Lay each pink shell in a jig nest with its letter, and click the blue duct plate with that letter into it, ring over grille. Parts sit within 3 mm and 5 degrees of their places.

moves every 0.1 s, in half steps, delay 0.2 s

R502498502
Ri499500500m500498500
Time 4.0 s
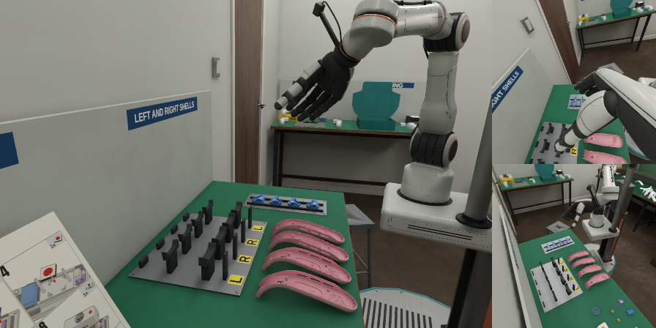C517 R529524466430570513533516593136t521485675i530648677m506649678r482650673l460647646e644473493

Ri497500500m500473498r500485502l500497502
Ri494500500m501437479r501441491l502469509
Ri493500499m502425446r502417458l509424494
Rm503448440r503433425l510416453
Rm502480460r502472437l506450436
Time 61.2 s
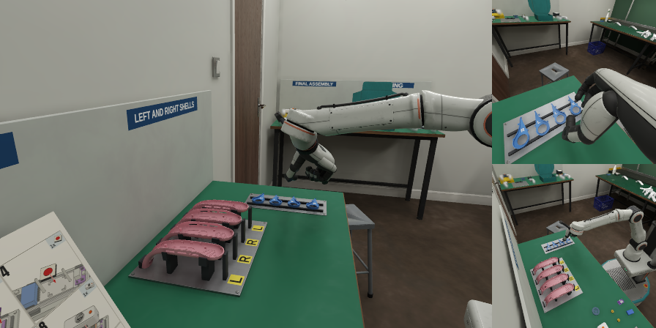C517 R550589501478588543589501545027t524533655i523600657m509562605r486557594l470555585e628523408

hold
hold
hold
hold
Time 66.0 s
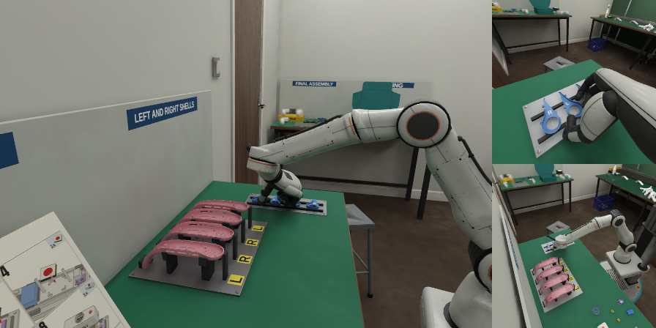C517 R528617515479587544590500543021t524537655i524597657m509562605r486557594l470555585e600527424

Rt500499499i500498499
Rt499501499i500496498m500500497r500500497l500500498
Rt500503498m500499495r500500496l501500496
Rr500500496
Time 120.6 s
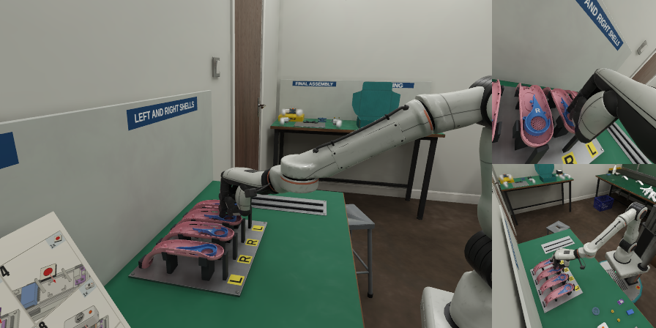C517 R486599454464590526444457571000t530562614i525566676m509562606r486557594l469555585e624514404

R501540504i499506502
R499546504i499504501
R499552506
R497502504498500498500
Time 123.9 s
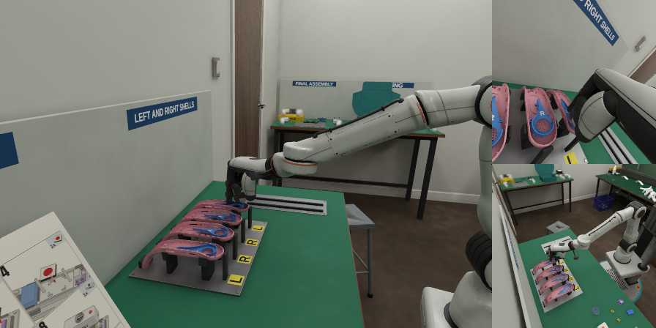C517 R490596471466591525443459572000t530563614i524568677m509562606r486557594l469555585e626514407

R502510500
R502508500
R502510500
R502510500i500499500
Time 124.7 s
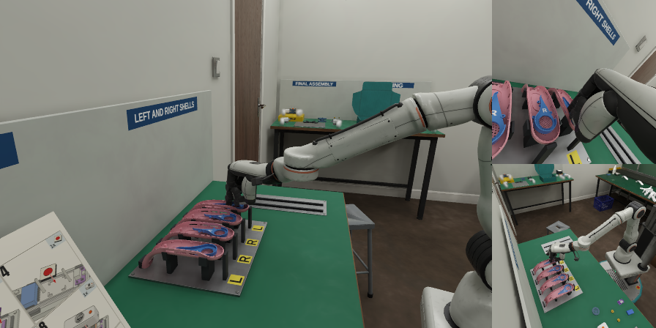C517 R489599471464590526443457570000t530563614i524568677m509562606r486557594l469555585e625514407

R502532502
R502536502
R502540502
R502546502
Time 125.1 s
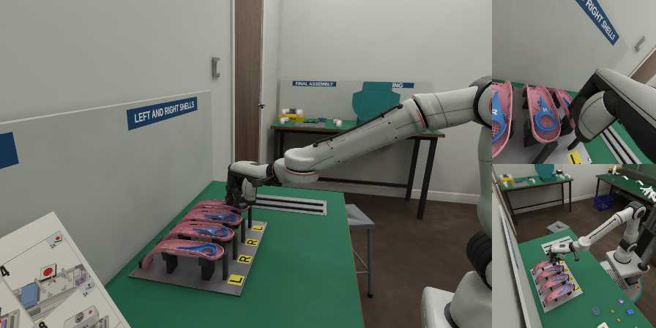C517 R489599471464589526444456570000t530563614i524568677m509562606r486557594l469555585e625514407

R502550502i500499500
R498502502500500500500
R499502504499500496500
hold
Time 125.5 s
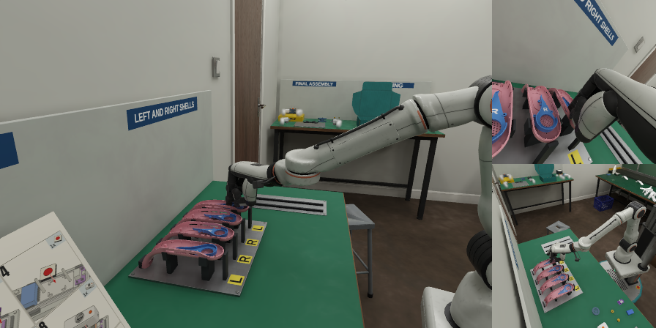C517 R490599470463589527444455570000t530563614i524570678m509562606r486557594l469555585e625514407

Ri500499500
R502504500498500500500i500499500
hold
hold
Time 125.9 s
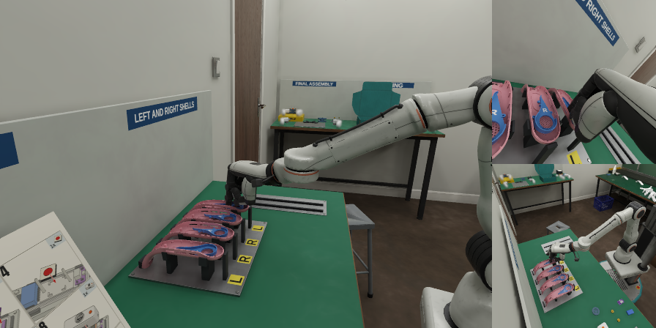C517 R489599471464589527443457570000t530563614i524568677m509562606r486557594l469555585e625514407

R504488503498500498500
R504466503i500498499
R505440497i500499500
R510422489i500501500
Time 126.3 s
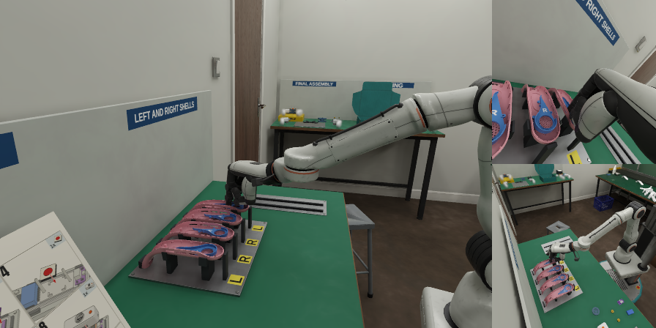C517 R489597471465590526443458571000t530563614i524567677m509562606r486557594l469555585e626514406

R522420473
R537428455
R545434444498500500500i500498500
R547438443
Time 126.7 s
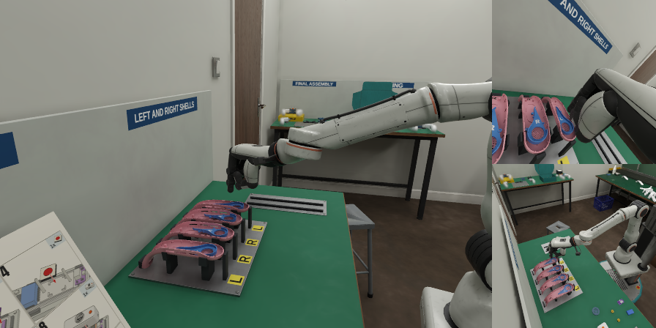C517 R492582467465590526443458571000t530563614i525567676m509562606r486557594l469555585e636512403

R548440441498500498500i500499500
R545442442i500502501
R538452453
R528466466496500497500
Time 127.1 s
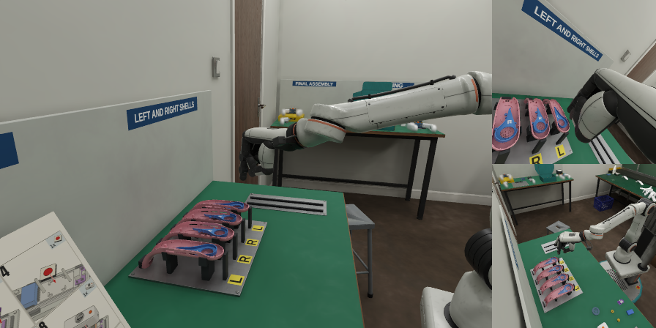C517 R502568454465590525443458571000t530563614i525567676m509562606r486557594l469555585e650512400

R515482482
hold
R502498500
hold
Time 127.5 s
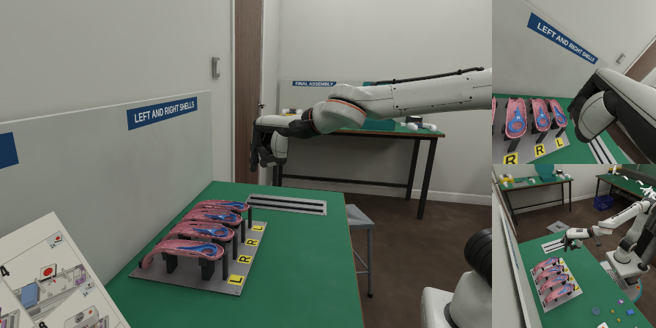C517 R507562448465591524443459571000t530563614i525567677m509562606r486557594l469555585e655512399

hold
Rt500500505i499508502m500500502
Rt498495531i498523506m499502521r500499511l500499503
Rt495468557i498549506m497527554r499504540l501498527
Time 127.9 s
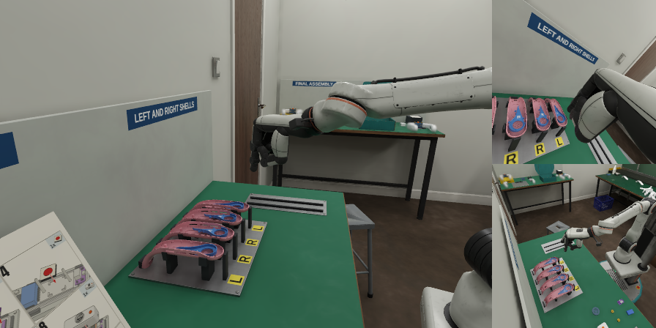C517 R507562448466591524443460571000t530563614i525568677m509562606r486557594l469555585e655512399

Rt493435553i503568500m497560564r497545572l497522559
Rt494434527i505553496m497571543r497581563l491570560
Rt497457503m500549515r498576530l492585529
Rt499482497i504511497m501528501l496563498
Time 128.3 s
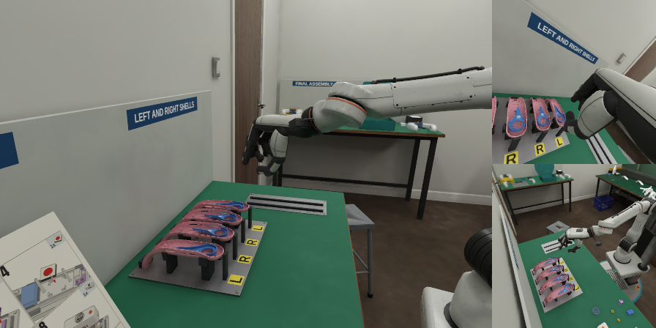C517 R507562448466591524443460571082t523514678i525630682m505606672r483582660l466565636e655512399

Rt500493498m501515500r500520497l500525493
Rl500508496
Rm500503500l500504498
Rr500502500
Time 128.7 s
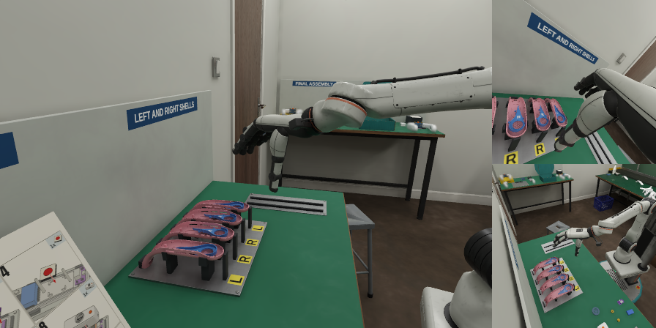C517 R507562448466591524443460571136t522485675i530648677m506647678r482646673l461644648e655512399

hold
hold
hold
hold
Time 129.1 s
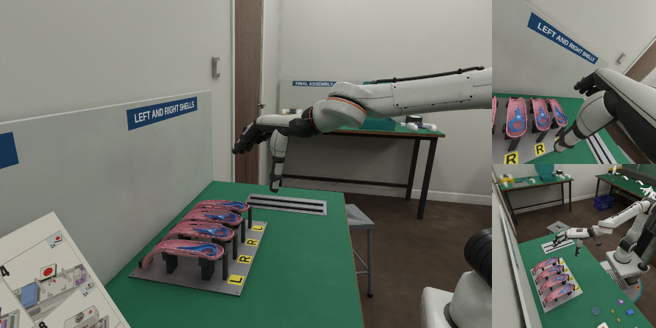C517 R507562448466591524443460571136t522484675i530648677m506649678r482650673l460647646e655512399

hold
hold
hold
hold
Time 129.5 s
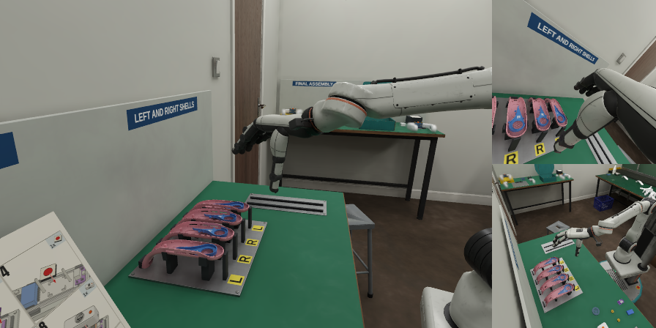C517 R507562448466591524443460571136t522484675i530648677m506649678r482650673l460647646e655512399

done
